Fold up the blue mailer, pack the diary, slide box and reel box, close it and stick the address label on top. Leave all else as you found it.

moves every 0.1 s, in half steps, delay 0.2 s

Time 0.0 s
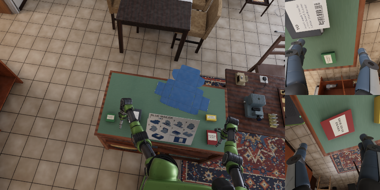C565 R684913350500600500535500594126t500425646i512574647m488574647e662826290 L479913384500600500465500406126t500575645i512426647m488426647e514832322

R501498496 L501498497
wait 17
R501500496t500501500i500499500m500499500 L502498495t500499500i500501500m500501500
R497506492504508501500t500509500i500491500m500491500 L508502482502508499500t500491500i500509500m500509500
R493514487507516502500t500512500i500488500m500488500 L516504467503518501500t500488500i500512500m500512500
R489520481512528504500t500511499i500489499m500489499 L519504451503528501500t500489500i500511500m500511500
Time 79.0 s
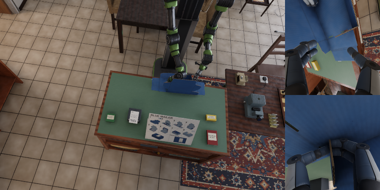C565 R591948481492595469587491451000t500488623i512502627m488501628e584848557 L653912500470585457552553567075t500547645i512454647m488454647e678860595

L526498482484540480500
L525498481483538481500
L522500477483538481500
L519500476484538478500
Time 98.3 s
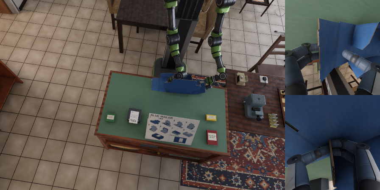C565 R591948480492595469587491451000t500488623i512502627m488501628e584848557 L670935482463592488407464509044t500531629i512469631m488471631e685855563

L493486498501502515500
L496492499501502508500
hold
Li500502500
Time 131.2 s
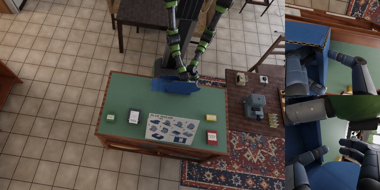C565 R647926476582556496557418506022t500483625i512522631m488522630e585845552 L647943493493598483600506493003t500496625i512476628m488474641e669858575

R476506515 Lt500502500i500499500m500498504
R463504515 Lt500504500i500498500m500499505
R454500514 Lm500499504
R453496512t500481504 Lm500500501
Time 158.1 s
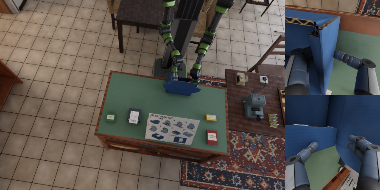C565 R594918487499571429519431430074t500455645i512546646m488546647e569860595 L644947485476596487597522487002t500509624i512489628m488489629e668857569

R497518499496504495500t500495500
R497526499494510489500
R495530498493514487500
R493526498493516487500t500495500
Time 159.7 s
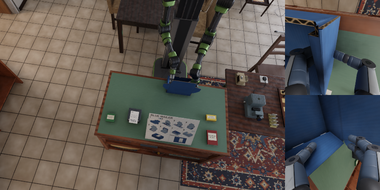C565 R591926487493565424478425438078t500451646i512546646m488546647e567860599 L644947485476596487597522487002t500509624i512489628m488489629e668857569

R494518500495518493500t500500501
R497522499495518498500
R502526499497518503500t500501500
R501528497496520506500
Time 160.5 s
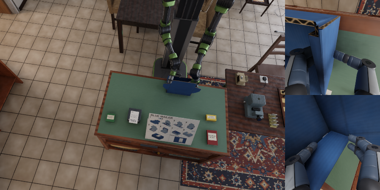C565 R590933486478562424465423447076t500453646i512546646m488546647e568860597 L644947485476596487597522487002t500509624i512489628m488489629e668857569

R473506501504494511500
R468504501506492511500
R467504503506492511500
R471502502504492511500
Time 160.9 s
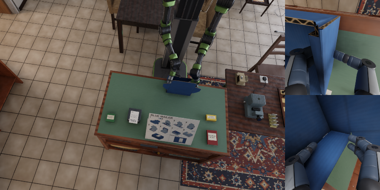C565 R587935486475561425469421446078t500451645i512546646m488546647e568860596 L644947485476596487596523487002t500508624i512489629m488489629e668857569

R478502504t500503500
Rt500504501
Rt500505501
Rt500506501
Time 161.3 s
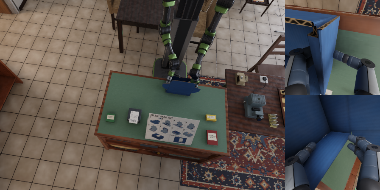C565 R584935486476561425473421445080t500449645i512546646m488546647e568860597 L643947485476596487596523486002t500507623i512488629m488488629e668857569

Rt500507500
Rt500507500
R489502500508500504500t500507500 L507518508502500499500
R489504498513502502500t500507500
R488504496517502500500t500507500
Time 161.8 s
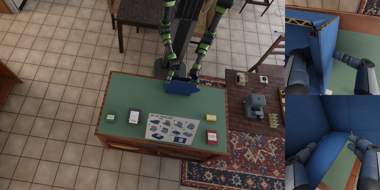C565 R584935487476561425473421445078t500451645i512546646m488546647e568860597 L643947485476596487596523486002t500507623i512488629m488488629e668857569

R487506494519502500500
R488504496520502497500t500507500
R488504496520502497500
R488506496522502496500t500508500i500497501
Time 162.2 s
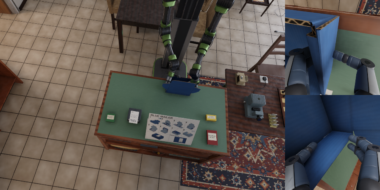C565 R584935486476568431469427439078t500451645i512548646m488546647e569860592 L643947485475596487596523486002t500507624i512488629m488487629e668857569

R487508494522504496500i500496501
R490508495518502498500t500506500i500496501
Ri500492501m500497500
R491508499t500507500i500490502m500495500
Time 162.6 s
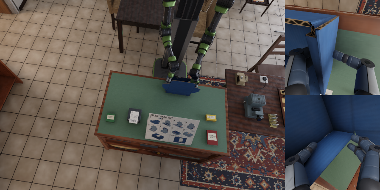C565 R583935485477574437466433434080t500452645i512553645m488546647e570859589 L643947485475596487596523486002t500507624i512488629m488487629e668857569

hold
hold
R494506500507498502500
hold
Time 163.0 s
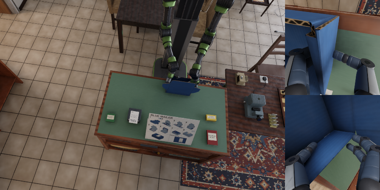C565 R583936485477576439464435432079t500452645i512555645m488542647e570859587 L643947485475596487596523486002t500507624i512488629m488487629e668857569

R495506498511498502500
R495506498513498502500
R494508496515498501500
R494508496517496500500
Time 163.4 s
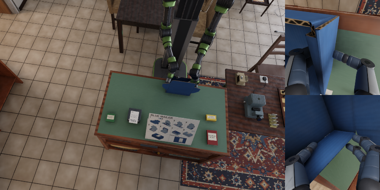C565 R583936485477577440464436432079t500452645i512555645m488541647e570859587 L643947485475596487596523486002t500507624i512488629m488487629e668857569

R496508495517496500500
R496508495517496500500
R497510497
hold
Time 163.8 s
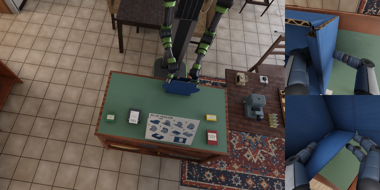C565 R582936484477580445463440429079t500452645i512557645m488541647e571859584 L643947485475596487596523486002t500507624i512488629m488487629e668857569

Rt500506500
Ri500486502
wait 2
R499510503503496503500
R499510504497496503500
R500510506491496503500
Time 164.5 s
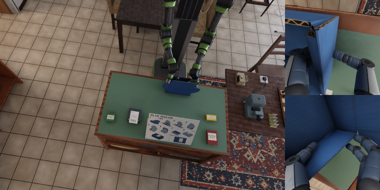C565 R582936484477582447462442428080t500453645i512558645m488541647e571858582 L643947485475596487596523486002t500507624i512488629m488488629e668857569

R501506508486498503500
R501504508482498504500
R501500508480498503500
R501498508480498503500
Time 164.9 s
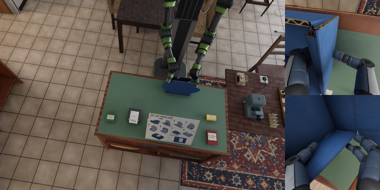C565 R582936485477577441462437432077t500455645i512557646m488541647e570859588 L643947485476596487596523486002t500507624i512488629m488487629e668857569

R501498508480500503500
R500496506480500503500t500504500i500490500m500499500
R500496506482500502500m500498500
R501490504492500501500i500493500
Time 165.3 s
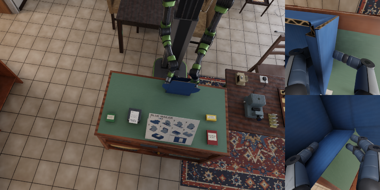C565 R583936486476570433462430440073t500456645i512550647m488541647e569860592 L643947485476596487596523486002t500507624i512488629m488487629e668857569

R503486501506500500500t500505500m500498499
R502482499517502500500i500496500m500498498
R502482499523502500500i500496500
R502482499526502501500t500504499i500496500
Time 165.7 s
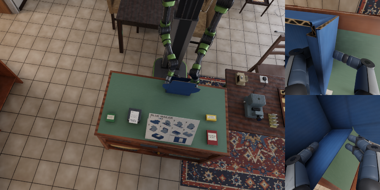C565 R583934487475567430462426444068t500457645i512545647m488539646e568860596 L643947485476596487596523486002t500507624i512488629m488488629e668857569

R503486501528500501500t500504499m500500499
R501488502528500501500
R501490502528500501500t500503499i500497500
R501490502526500501500m500500499
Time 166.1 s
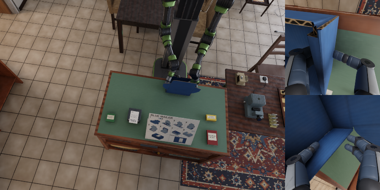C565 R583932487474577441461436434064t500459645i512543647m488538644e570859589 L643947485475596487596523486002t500507624i512488629m488488629e668857569

R501492504526500501500
R499494503522500501500t500501499i500499500m500501499
R498496501515498501500t500500499m500502500
R496500501511498502500t500499499
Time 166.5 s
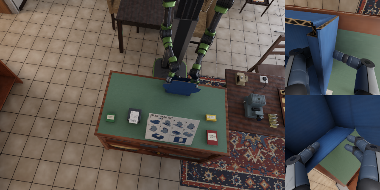C565 R583931487474585453460447425063t500460644i512543647m488537643e571858582 L643947485475596487596523486002t500507624i512488629m488488629e668857569

R496502499509496501500i500500501
R494504500509496501500i500501500m500501500
R494508500509496501500
R494514502509496501500t500501500m500501500
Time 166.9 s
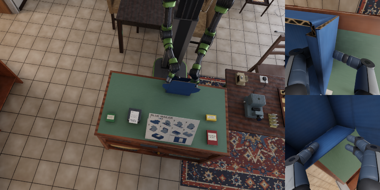C565 R583931487474587458461451422066t500457643i512543647m488539643e572858579 L643947485475596487596523486002t500507624i512488629m488487629e668857569

R494518502
R494518502
hold
Ri500495501
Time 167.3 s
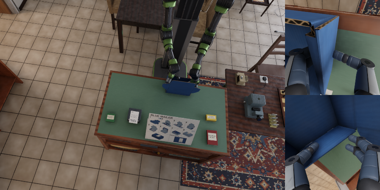C565 R583932487475588461461453421068t500458643i512548646m488540643e572857577 L643947485475596487596523486002t500507624i512488629m488487629e668857569

Ri500494501
Rt500500501
Rt500501500m500499499
R494514502505496502500i500493501
R494518502i500492501
R494522502505494502500
R495524504i500492501
R497528503506492504500i500492501
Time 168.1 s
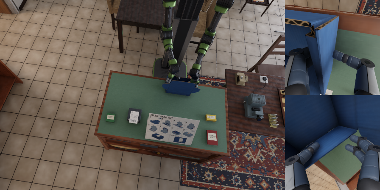C565 R583932487475588461461454420067t500460643i512550646m488539642e572857577 L643947485475596487596523486002t500507624i512488629m488487629e668857569

R497530503506492504500t500499501m500501501
R496530501 L506520506
Rt500499501m500499500
Rt500500501i500486502
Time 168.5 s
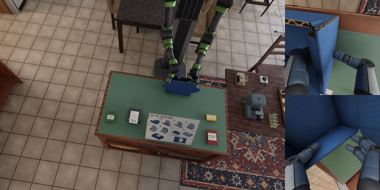C565 R583933488474588460462452421068t500462642i512553645m488539643e572857578 L643947485475596486596523486002t500507624i512488629m488487629e668857568

Rt500501501i500485502m500498500
R495524498510492503500
hold
hold
R495518498503492503500
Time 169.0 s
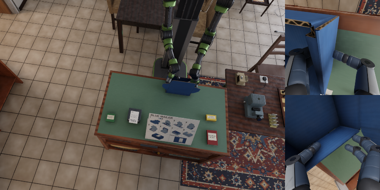C565 R583933488474587459462452421067t500462643i512555645m488538643e572857578 L643947485475596486596523486002t500507624i512488629m488487629e668857568

R496512499497492503500
R496504499491494505500
R496496501487494505500
R497492503485494505500t500501500
R498490505485494505500
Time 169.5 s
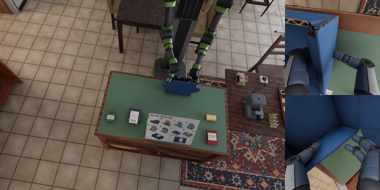C565 R583933488473585455463448423066t500461643i512552646m488537643e571858582 L643947485476596487596523486002t500507623i512488629m488487629e668857569

R499492504487492507500
R499496503492492507500
Rt500502500i500498500
R496502501504496505500t500501500i500499500m500501500
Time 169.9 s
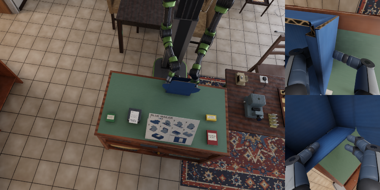C565 R583932488473581448465442427063t500459643i512542647m488537643e571859586 L643947485476596487596523486002t500507623i512488629m488487629e668857569

R496504499508496504500t500500501i500501500m500503501
R496506499511496502500t500499500m500504502
R496508499511496500500t500500499i500502500m500501499
R496510501511496500500m500500499
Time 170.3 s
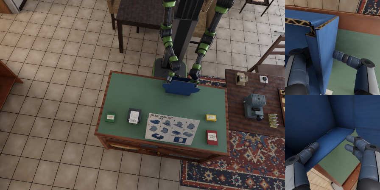C565 R583932488472581448468441426064t500458644i512541647m488538643e571859586 L643947485475596487596523486002t500507623i512488629m488487629e668857569

R496514501511496502500
R496516501511496502500
R496518501513496502500t500499500
R494520502513496502500
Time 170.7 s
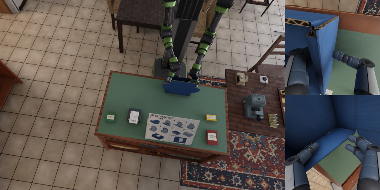C565 R583932488473583451469445423068t500458643i512547646m488540643e572858582 L643947484475596487596523486002t500507623i512488629m488487629e668857569

R494520502515498501500t500499500
R494522500515498501500t500500501i500491501m500499499
Rt500502500i500488501m500498499
Rt500503500i500486502m500497500
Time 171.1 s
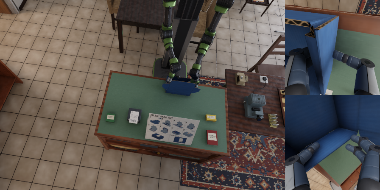C565 R584933488474585454470448420070t500460643i512553645m488540643e572858580 L643947485475596487596523486002t500507623i512488629m488487629e668857568

Ri500484502m500499503
R492518503t500501501
Rt500502501i500482502m500499502
Rt500504500i500481502m500497500
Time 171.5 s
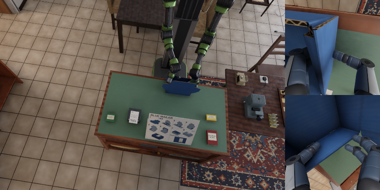C565 R584933488474585455471449419067t500462643i512556644m488538643e572858579 L643947485475596487596523486002t500507623i512488629m488487629e668857568

Ri500480502
R492518503511500500500t500505499i500479501m500497499
R492520503516500498500t500505499i500478501
R492522501522500496500t500506499i500477501m500497500
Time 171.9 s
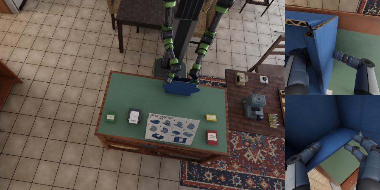C565 R584934488474585455471449419066t500463643i512557645m488536645e572858579 L643947484475596487596523486002t500507623i512488629m488487629e668857568

R492522501527502497500t500506499i500475501
R492524501528502496500t500505499m500498500
R490526501529502498500
R490530501528502496500t500502500i500475503
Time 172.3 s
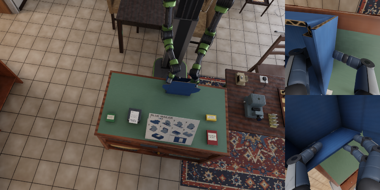C565 R584933487475588460471453416061t500468643i512558644m488533645e573856575 L643947485475596486596523486002t500507624i512488629m488487629e668857568

Rt500501500i500475503m500501500
Rt500499500i500475503
hold
hold
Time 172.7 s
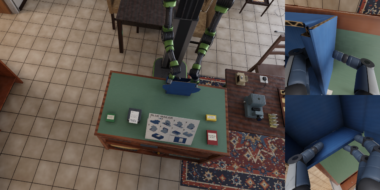C565 R584933487475590465471458414060t500469642i512560643m488533644e574856572 L643947485475596486596523487002t500507624i512487629m488487629e668857568

R493512505512502498500i500475503
R499490504508502499500t500494502i500479504m500505501
R505464507504500499500t500486503i500486504m500511502
R508440510502500499500t500484503i500491503m500513502
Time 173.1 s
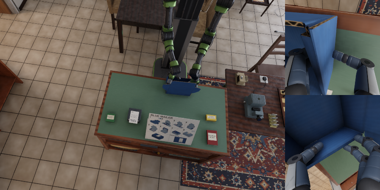C565 R584933487476590464471458414061t500468642i512559644m488534645e573856573 L643947484475596487596523487002t500507623i512487629m488487629e668857568

R511428513t500486501i500497501m500510501
R511430513500500500500
R508444510t500498500i500500499
R506460506 L505516509
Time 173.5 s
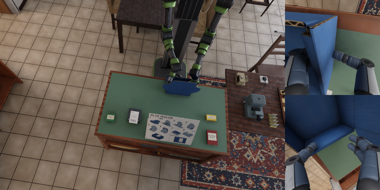C565 R585924489476590465471458414079t500451646i512548647m488547647e573857576 L643947484476596487596523487002t500507623i512487629m488487629e668857569

R504472499501496502500i500501500 L501506508
R501480491499492503500 L497494510500500500500
R495480491495486504500 L491486505
R487478500491480503500 L483482500
